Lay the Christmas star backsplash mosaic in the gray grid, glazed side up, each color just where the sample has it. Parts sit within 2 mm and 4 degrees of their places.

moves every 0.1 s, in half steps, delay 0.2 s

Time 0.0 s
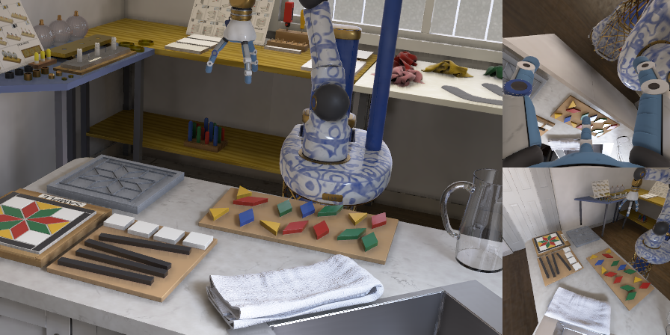C521 R493630771500600500599500487142t500418647i571541647m429541647e547580831

hold
B502498498
B509491494
B518482489
B526474484
B532467479
B537461476
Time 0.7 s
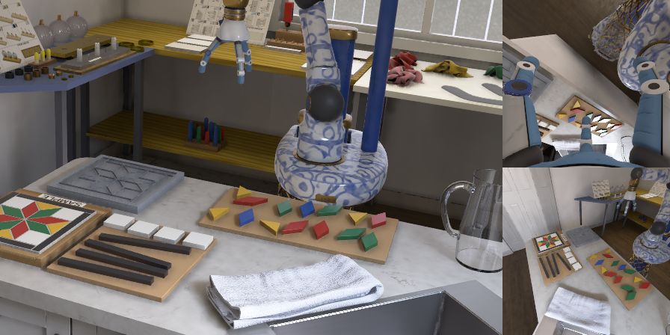C521 R484630768500600499599500484142t500418647i571541647m429541647e540580825

B541457473
B543454472
B543454472
B542456472
B539460474
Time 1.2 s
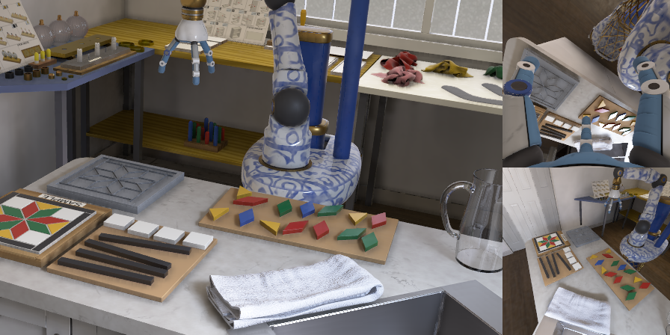C521 R450630757500600500596500473142t500418647i571541647m429541647e515580809

B534464478
B528471482
B521479487
B512488492
hold
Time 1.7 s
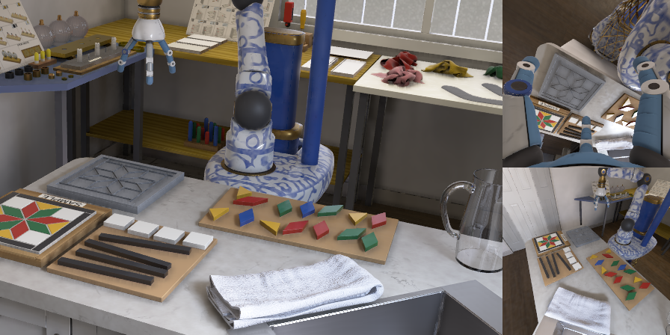C521 R430630752500600500594500466142t500418647i571541647m429541647e495580799

hold
hold
hold
hold
hold
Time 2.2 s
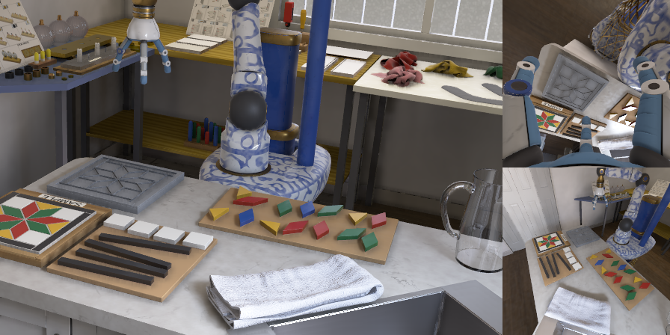C521 R429630752500600500594500466142t500418647i571541647m429541647e494580798

R500506482t500504500i497498500m503498500
R501512459t500509500i492495500m508495500
R502520432500502500500t500512500i490494500m510494500
R502528414500504500500t500510500i491495500m509495500
R503532402500504500500t500508500i491495500m509495500
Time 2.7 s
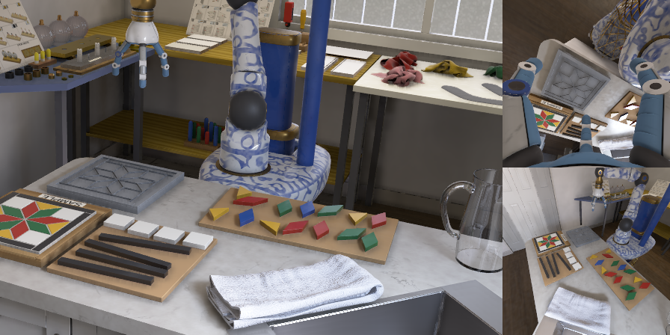C521 R429633741500600500594500465127t500429647i562535647m438535647e492578793

R503532397498506501500t500506500i491495500m509495500
R503532394498508501500t500505500i491495500m509495500
R503532397498508501500t500506500i491495500m509495500
R501530404497506500500t500507500i491495500m509495500
R503526412497506500500t500507500i490495500m509495500
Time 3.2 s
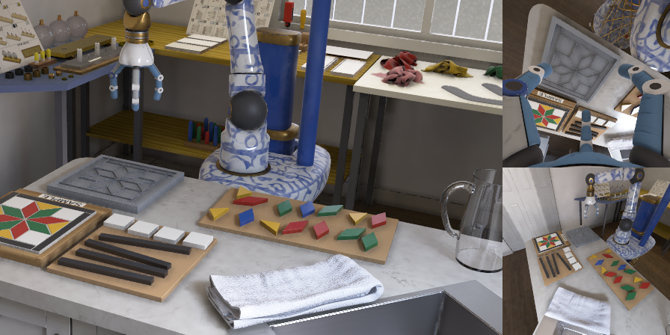C521 R429642716500600501592500460103t500437647i550529647m450529647e490571769

R502526408498506501500t500508500i492495500m508495500e565506324
R500530399500506503500t500508500i496498500m504498500e545526336
R497536396498506501500t500508500i497498500m503498500e516536372
R500536397497508500500t500503500i499500500m501500500e503540397
R503536397497508500500t500506499i487492497m514492497e496542410
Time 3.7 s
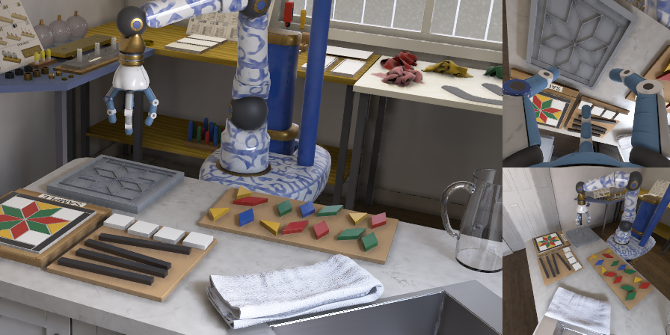C521 R429650687500600501589500454080t500450647i540523647m459523647e500574727

R503534394497506500500t500502500i499499500m501499500e493544419
R503532394497506500500t500506499i494496499m506496499
R503532397498508501500t500501500i505503501m494503501
R503532397498508501500
R503530400
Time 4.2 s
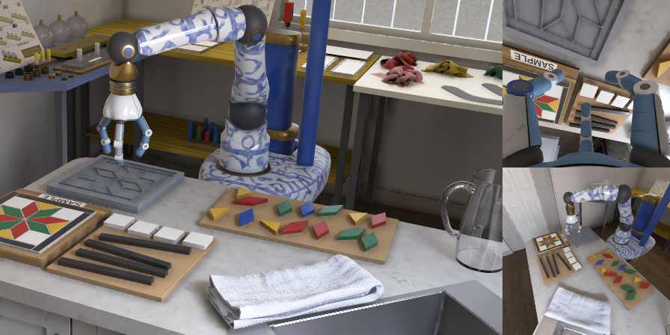C521 R429659661500600501586501448067t500455646i535520646m465520646e498587704

R502526416497502500500e481550450
R502518438497502500500i501501500
R501510462
R501502486
hold
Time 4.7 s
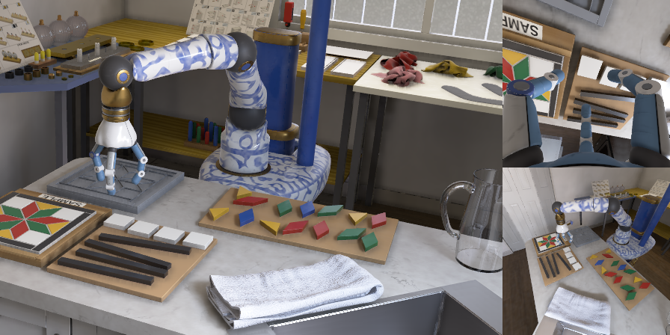C521 R430666641500600501584500446074t500455647i539523647m461522647e493599692

hold
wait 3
R500498500
hold
hold
hold
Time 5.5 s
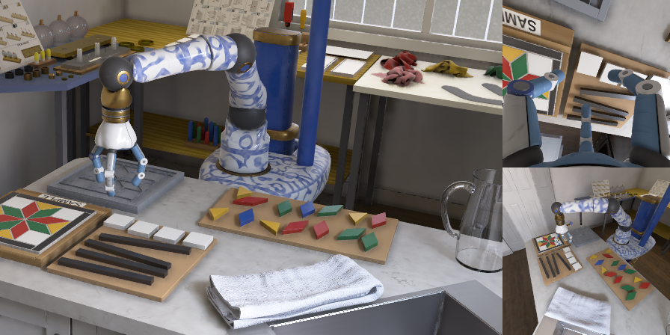C521 R430665641500600500584500446075t500455647i539523647m461522647e493599692

R504516502
R505536503
R510558505500502500500
R514572507
R512562505e515514487
R507544505
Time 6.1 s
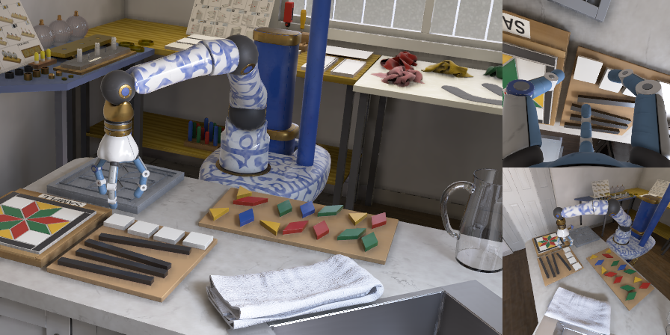C521 R432677642500600500584500445075t500455647i539523647m461522647e495600691

R504524502
hold
hold
hold
R498506501
R498512501
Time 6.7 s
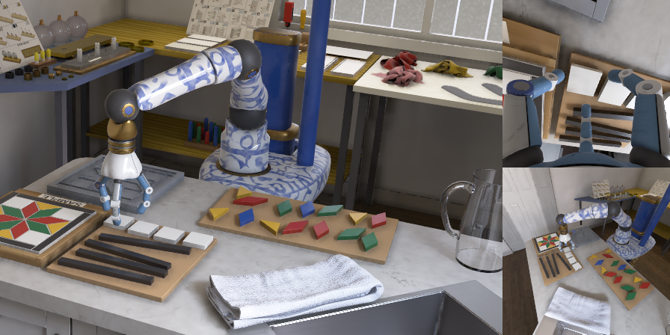C521 R433683642500600500584500446075t500455647i539523647m461522647e496602690

R498514501
R500514503
R501514502
R500514500
hold
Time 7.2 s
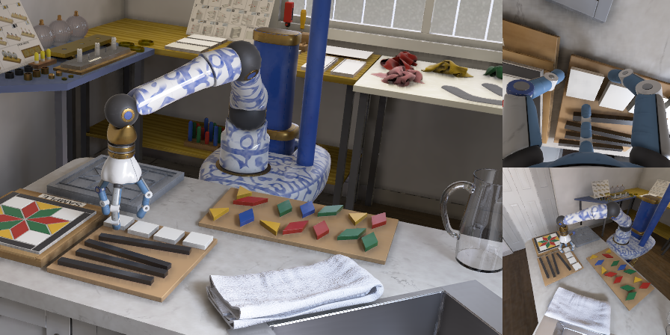C521 R433687642500600500584500446075t500455647i539523647m461522647e496603689

R500502500
Rt500503500i498498500m503499500
Rt500505500i496497500m505498500
Rt500505500
Rt500505500i495498500m504497500
Rt500505500i495498500m504497500
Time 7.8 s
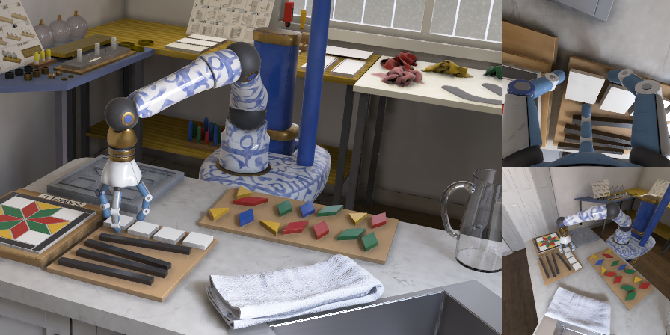C521 R433688642500600500584500446067t500459647i536521647m464521647e496603689

Rt500505500i495498500m504497500
Rt500501500i500499500m505497500
Rt500502499i498498499m503499499
Rt500505499i493495498m507496498
Rt500508498i490494497m508496497
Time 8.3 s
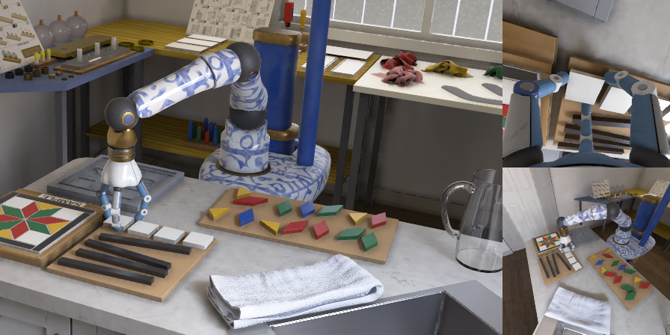C521 R433688642500600500584500446061t500462647i534520647m468519647e496603689

hold
Ri491495498m507496498
hold
hold
R500484500
R500468503
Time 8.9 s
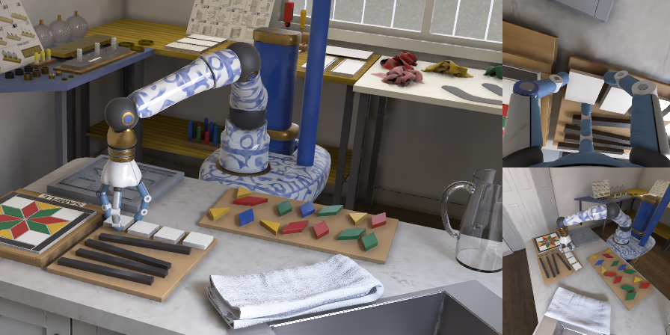C521 R433688642500600500584500446059t500463646i533519646m469518646e496603688

R499452520500502500500
R497442540e510466526
R495448568502502499500e513458536
R495462589502502499500e514452546
R493472599502504499500
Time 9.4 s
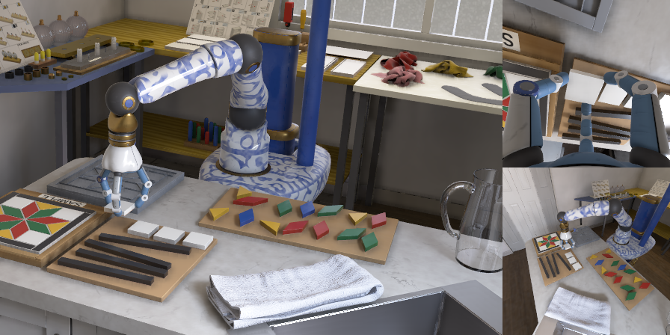C521 R432677649500600500583500445059t500463646i533519646m469518646e498595695

R493478602
R493482599503502497500
R494484590e504466544
R495490571503502500500
R497494548
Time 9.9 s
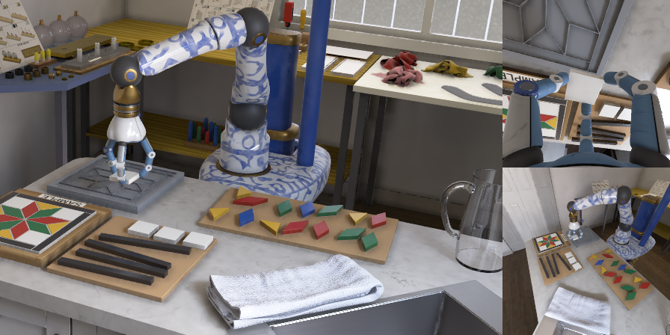C521 R431670678502600500582499443059t500463646i533519646m469518646e500583710

R497496524
R498498507
hold
hold
R501512502
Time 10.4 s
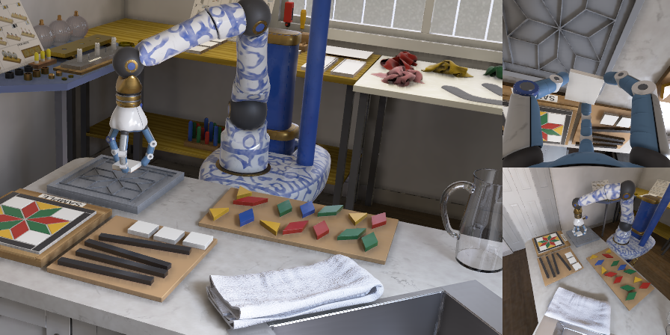C521 R430670684501600501581499442059t500463646i533519646m469518646e500580713

R503528500
R503544500
R504552502498500501500
R506546500e500512482
R503532500
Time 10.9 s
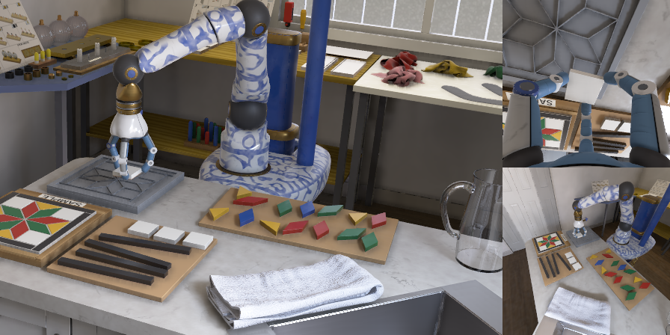C521 R431677684501600501581499442059t500463646i533519646m469518646e499582711

R502516499
hold
hold
hold
R498506501
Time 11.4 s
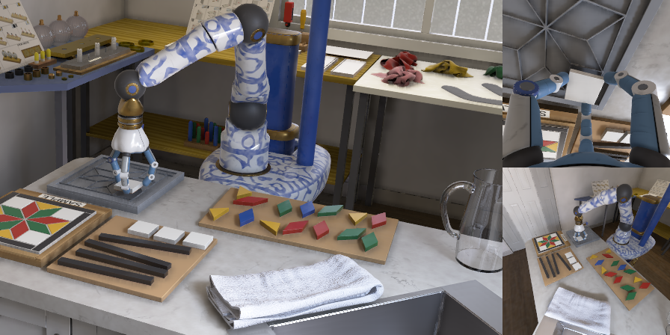C521 R432683684501600501582500442059t500463646i533519646m469518646e499584708

R497512503
R497516500
R500514500
R500508500
Rt500505499i494495499m505497499
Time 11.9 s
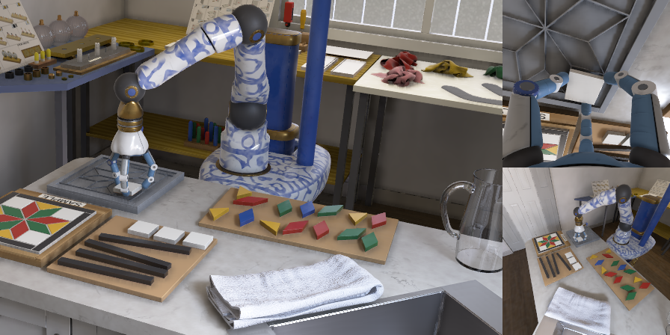C521 R431686684501600501582500442059t500463646i533519646m469518646e498585707

Rt500502500i498498500m502499500
R500500500t500499500i501500500m499500500
Rt500499500i501501500m499501500
Rt500498500i502501500m498501500
Rt500498500i502502500m498501500
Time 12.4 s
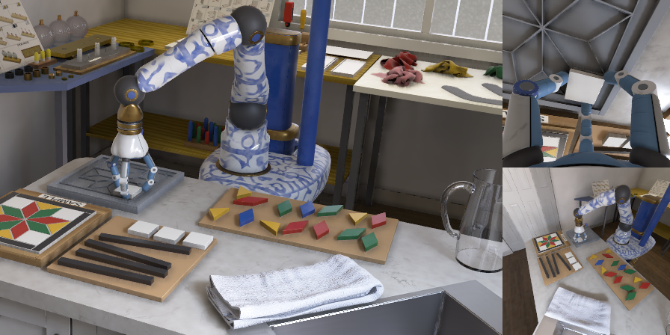C521 R431687684501600501582500442062t500461647i534520647m467519647e498585707

Rt500497500i503502500m497502500
Ri502501500m497502500
Rt500498500
hold
hold
hold
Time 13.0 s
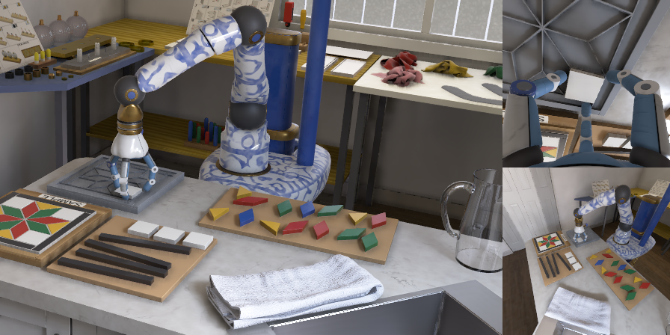C521 R431687684501600501582500442069t500458647i537521647m464521647e498585707

R500482500
R500464497t500498500i502501500m498501500
R509450479
R517448453500498500500e521498503
R526458427e524512485
R533476407e521522469
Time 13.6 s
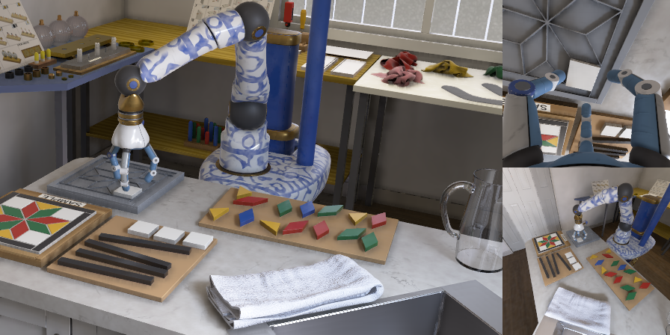C521 R433677679501600500582500443072t500456647i538522647m462522647e501583710

R537490399e517530461
R537498396e511534458
R535504400498500501500e509538458
R535512400e507540457
R533526407497498500500e503544455
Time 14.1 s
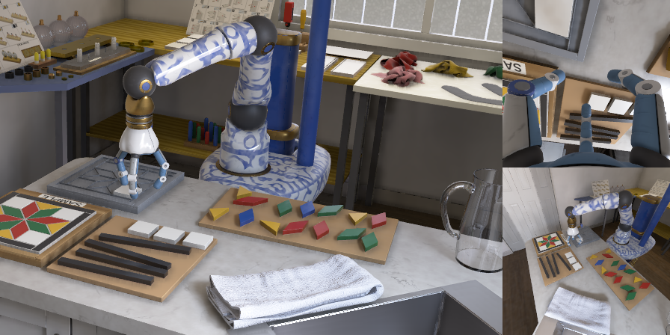C521 R442674652500600501582501443073t500456647i538522647m462522647e505591699

R528538420e499544459
R515542453e499534472
R505540485
R502524499
R498508501
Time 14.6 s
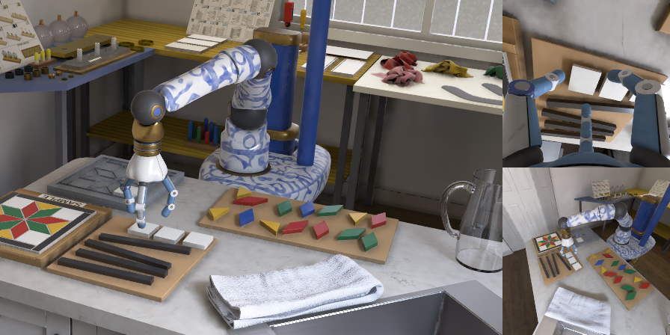C521 R448683635500600500582500443073t500456647i538522647m462522647e506602689

hold
hold
R500506500
R500512500
R500516500500502500500
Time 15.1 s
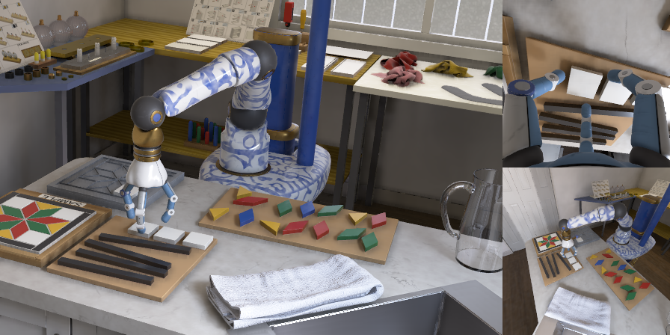C521 R448685635500600500582500443073t500456647i538522647m462522647e505602689

R500514500
R500508500
hold
hold
Rt500505500i496497500m504498500
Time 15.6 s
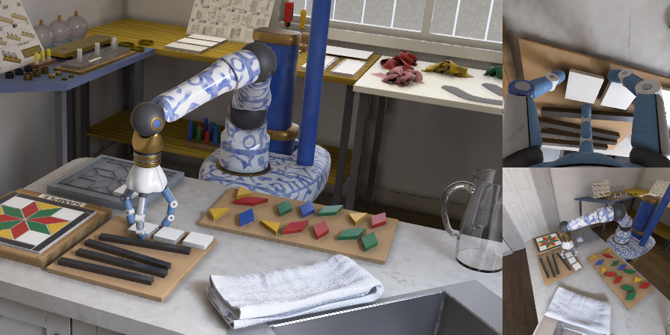C521 R448687635500600500582500443073t500456647i538522647m462522647e505603689

hold
Rt500505500i496497500m504498500
Rt500505500i495498500m504497500
Rt500505500i495498500m504497500
Rt500505500i495498500m504497500
Rt500502499i497498499m503499499
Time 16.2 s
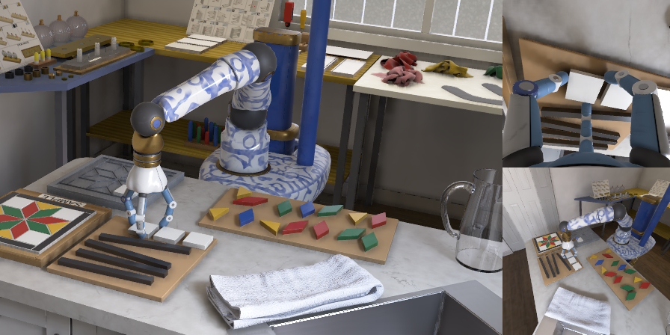C521 R448687635500600500582500443061t500462647i533519647m466519647e505603689

Rt500505498i493495498m508496498
Rt500506498i492494497m509495497
Ri492495498m508496498
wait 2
R500484500
R497466503
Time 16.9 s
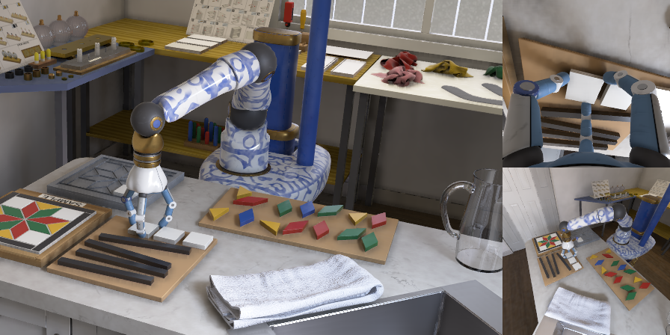C521 R448687635500600500582500443059t500463646i533519647m467519646e505603689

R485450519
R468444539
R452454560e487468527
R439472577e481472527
R433484582e474476525
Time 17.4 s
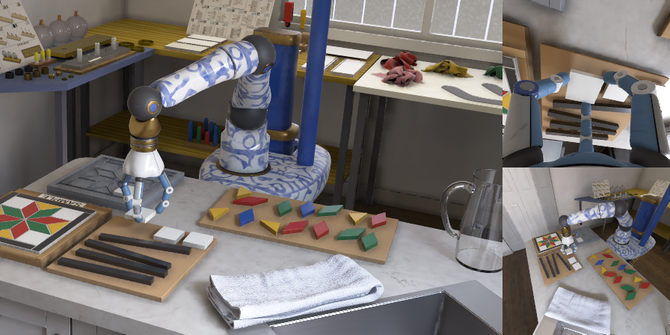C521 R443677641500600499582500443059t500463646i533519647m467519646e503596694

R432490583e470478523
R432494586e469482522
R433498585
R432500583
R433502585501502502500
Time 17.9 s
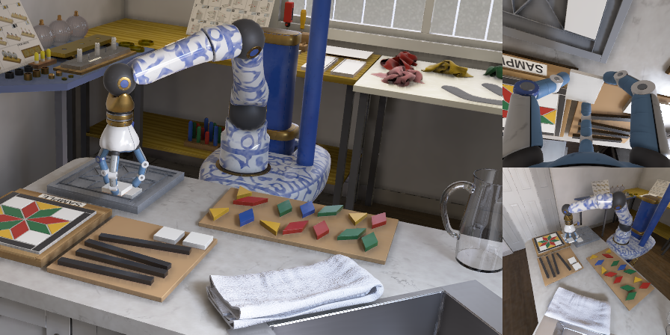C521 R425674665500600499582500443059t500463646i533519647m467519646e494590701

R433504585e458498513
R433506582e456504507
R436514579e453506507
R444522573e453510507
R464532547
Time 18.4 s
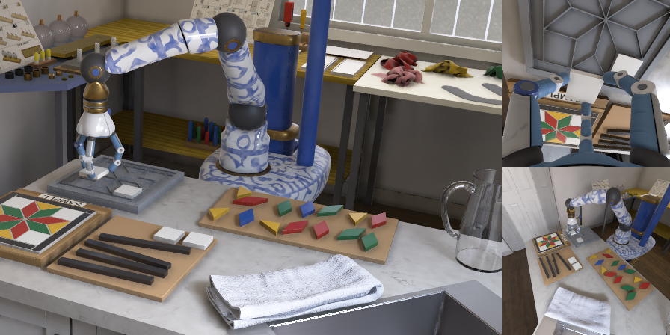C521 R407675688500600500582500442059t500463646i533519647m467519646e482590705

R485534519
R495522504
hold
hold
hold
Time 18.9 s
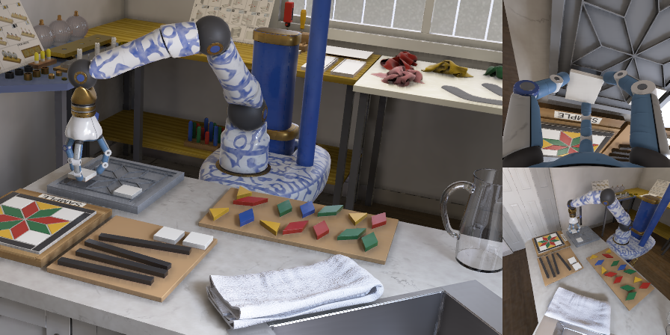C521 R400682697500600500582500442059t500463646i533519647m467519646e477592704

R500506500
R500516500
R500518500
R500516500
R500510500
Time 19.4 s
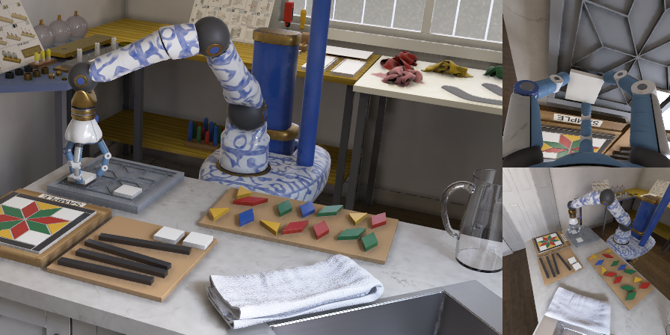C521 R400685697499600500582501442059t500463646i533519647m467519646e476593704

Rt500504499i494497498m506498499
Rt500501500i498499500m502499500
Rt500499500i501500500m499500500
Rt500499500i501501500m499500500
Rt500498500i501501500m498501500
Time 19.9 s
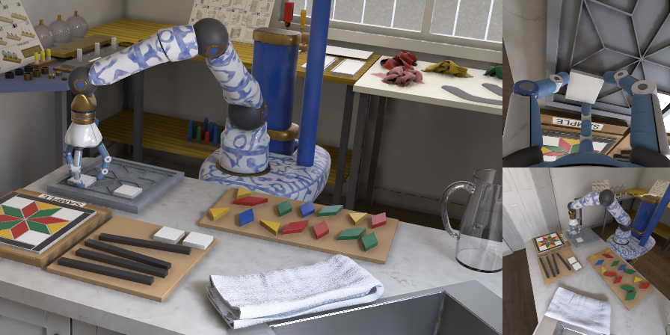C521 R400686697499600500581501442061t500462647i534519647m467519647e476593703

R500500500t500498500i502501500m498501500
Rt500497500i503501500m497502500
Rt500497500i502501500
hold
Ri501501500
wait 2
R500486500
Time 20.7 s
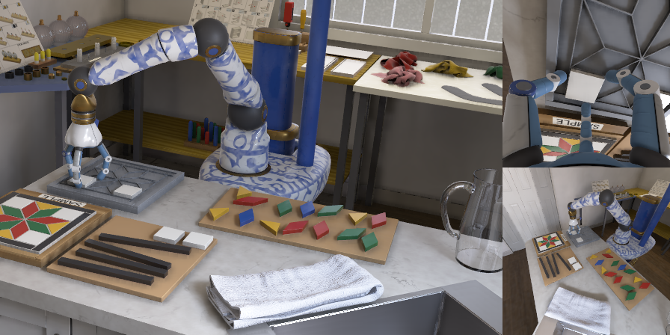C521 R400686697499600500582501442069t500458646i537521647m463521647e476593703

R503470497t500499500
R514456485
R528452471500496500500e531484502
R546460449500490500500e541486499
R561474433502484499500e547486499
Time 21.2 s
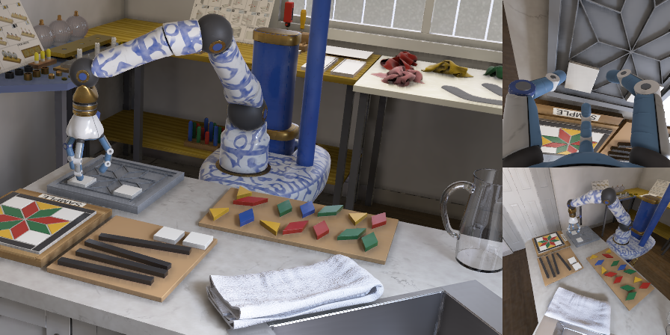C521 R403678693499600500582501443069t500457646i537521647m463521647e480590705

R567486428502482499500e546490498
R569492427499482498500e544494496
R570496426499482498500e541498496
R569498427499482498500e537500494
R569498427499482498500e536502493
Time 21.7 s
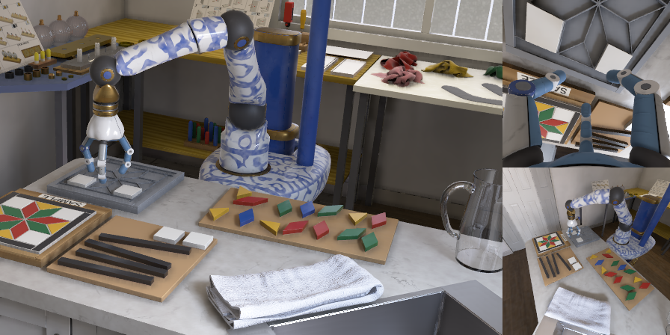C521 R423674671499600500591501459069t500457646i537521647m463521647e493588704

R570500426500482500500e535506491
R570500426500482500500e532508488
R569500427499482498500e529510485
R570502426499482498500e528514484
R569506427499482498500e524518482
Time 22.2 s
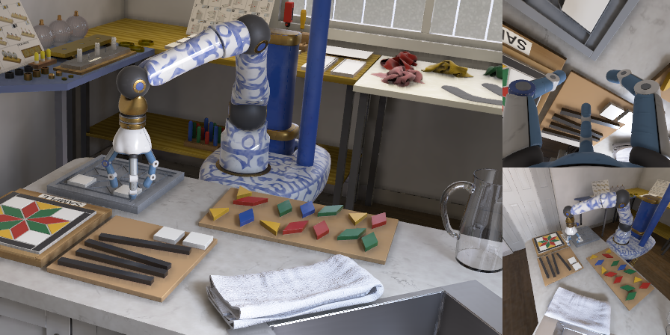C521 R440674652500600500596501473069t500457646i537521647m463521647e502590701

R569508427499482498500e523522480
R569512427500482500500
R564524434500486500500
R552534444497490500500
R529538467497494500500
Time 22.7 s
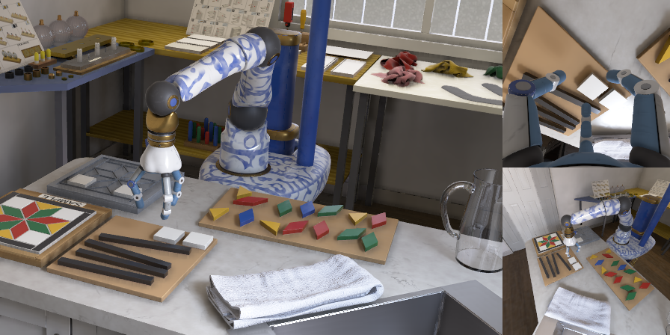C521 R460678631499600500599501490069t500457646i537521647m463521647e508597694

R512536490
R502520499
R498506501
hold
hold
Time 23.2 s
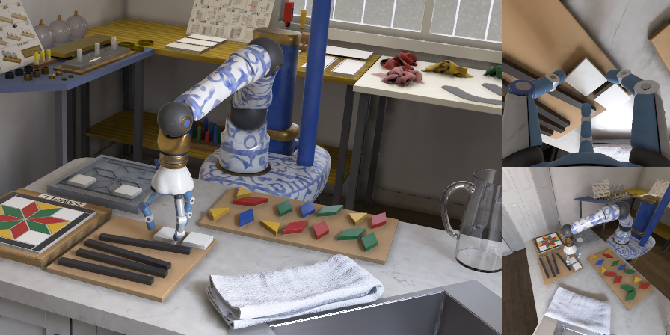C521 R463684628500600500600500492069t500457646i537521647m463521647e509600691

R498506501
R498512501
R498514501
R498514501
Re506506495
